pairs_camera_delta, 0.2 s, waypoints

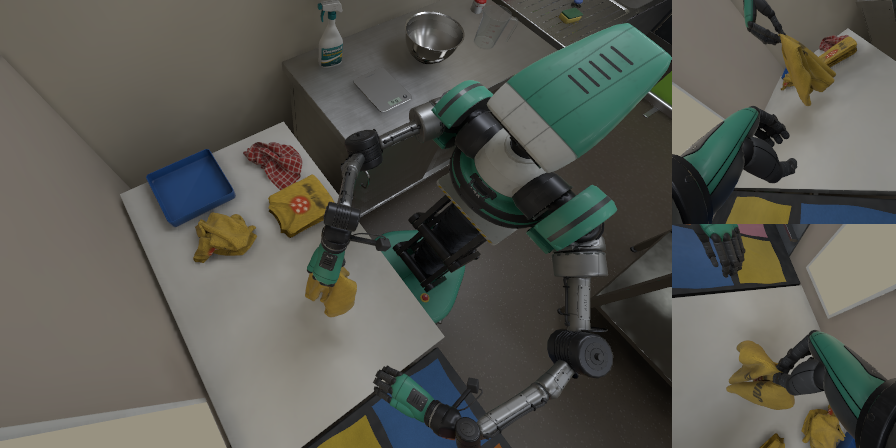R -7 125 847, 3 20 98, -37 91 -18, 0, tips 17 37 125, 20 52 126, 8 50 126, -12 47 122, -28 49 109. L 144 408 859, -32 22 92, 74 66 10, 33, tips 15 -23 124, 21 -71 125, 4 -71 125, -12 -72 122, -27 -73 109. Base. Camera 1916, 5 -43 -90

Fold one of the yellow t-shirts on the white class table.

R: position x=-9 y=-15 z=+3 rotation rx=+2.4 ry=-2.7 rz=-6.9 thumb thumb_x=+2 thumb_y=+36 thumb_z=-18 index index_x=-1 index_y=-20 index_z=-9 middle middle_x=-3 middle_y=-10 middle_z=-5 ring ring_x=+0 ring_y=+0 ring_z=+0 little little_x=+0 little_y=+0 little_z=+0 | L: position x=+0 y=+0 z=-1 rotation rx=-0.1 ry=-0.2 rz=-0.8 grip=+1 thumb thumb_x=+0 thumb_y=+0 thumb_z=+0 index index_x=+0 index_y=+0 index_z=+0 middle middle_x=+0 middle_y=+0 middle_z=+0 ring ring_x=+0 ring_y=+0 ring_z=+0 little little_x=+0 little_y=+0 little_z=+0 | base forward=-1 left=+0 turn_left=+0.0
